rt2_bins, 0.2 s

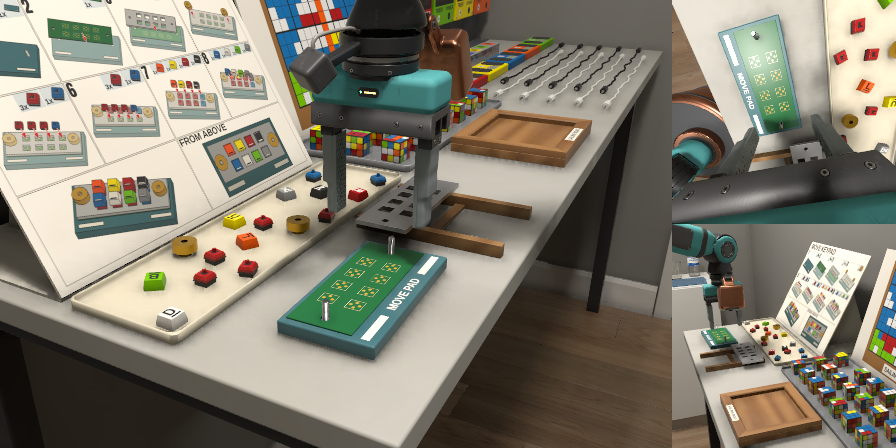R 451 461 68, -1 0 -100, 90 44 0, 73. Camera 20 819 293, 74 -54 -40, -59 -81 -1

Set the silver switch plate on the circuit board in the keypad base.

0 152 94 127 128 128 126 85
